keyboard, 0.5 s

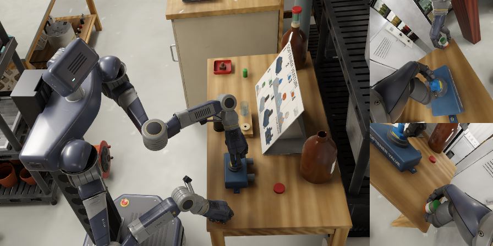R -54 1442 817, 0 100 0, 98 0 18, 27, tips 15 24 124, 24 66 126, 6 67 125, -10 43 56, -22 42 51. L 22 1368 1030, 5 100 -2, -17 2 98, 33, tips 15 -23 124, 24 -70 125, 6 -71 125, -10 -40 61, -22 -40 55. Base. Camera 1462, -9 74 67, 99 13 0

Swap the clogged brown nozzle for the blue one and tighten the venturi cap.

R> r3 x15 L> r19 w1 z31 thumb 0 14 1 index 0 -15 0 middle 0 -14 0 ring 0 0 3 little 0 1 5
